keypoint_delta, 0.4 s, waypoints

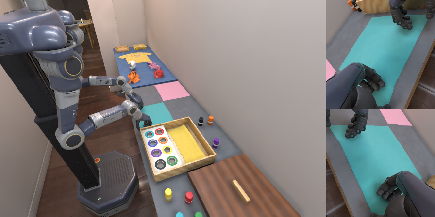R -146 731 713, -10 99 -12, 65 16 74, 36, tips 15 21 124, 21 72 125, 4 72 125, -13 73 122, -28 75 109. L -219 731 909, -15 99 3, -97 -16 19, 36, tips 15 -21 125, 21 -72 125, 4 -72 125, -12 -73 122, -28 -74 109. Base. Camera 750, 0 63 78, 100 1 0

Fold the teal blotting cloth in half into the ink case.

R488500496497499497503501503t500501500i501500500m500500500l500500500 L489500496498500501506500499t500500500i499500500m500501500l500500500 B500500500
